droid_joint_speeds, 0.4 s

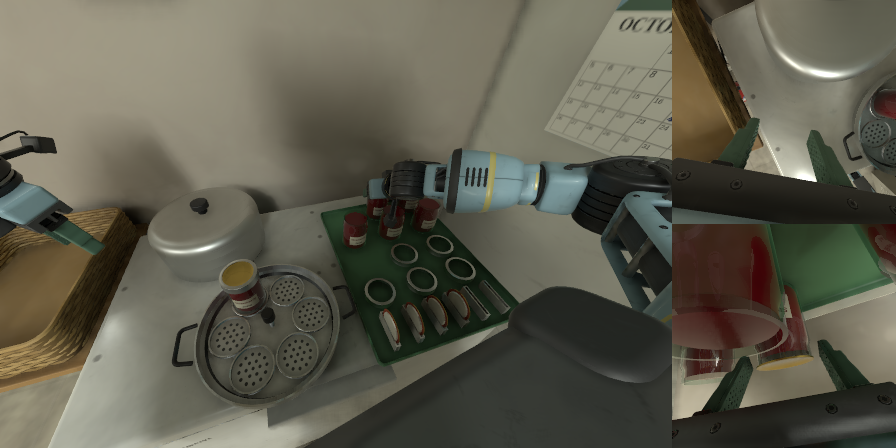R joints 112 59 -100 102 37 -60 -100, 643 -387 98, 72 -22 -66, 30 95 1, 79. L joints 140 38 -115 80 -69 76 -6, 606 255 205, 13 -11 -99, -67 -74 -1, 58. Torso joints 430. Base. Camera 177 -34 495, 67 -30 -68, -41 -91 0

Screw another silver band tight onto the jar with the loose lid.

[0.22, 0.10, 0.09, 0.16, 0.54, -0.27, -0.32, 0.20, 0.00, 0.00, 0.00, 0.00, 0.00, 0.00, 0.00, 0.47, 0.000, 0.000, 0.000, 0.000]
